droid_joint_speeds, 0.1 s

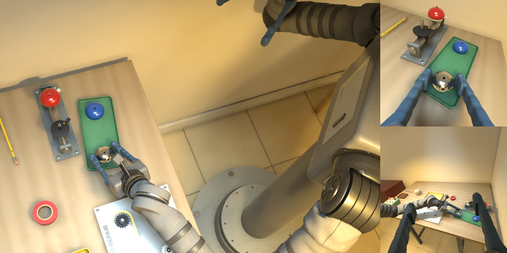R joints 44 13 -1 143 -144 120 -31, 399 -41 445, 37 90 -25, 93 -38 0, 124. L joints 7 38 -16 107 -145 55 -27, 592 241 26, 69 -44 -58, -53 -84 0, 52. Camera 395 689 1369, 1 -43 -91, -91 -38 17

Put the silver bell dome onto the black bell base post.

[0.00, 0.00, 0.00, 0.00, 0.00, 0.00, 0.00, 0.00, 0.15, 0.08, 0.09, 0.23, -0.09, 0.37, 0.09, 0.65]
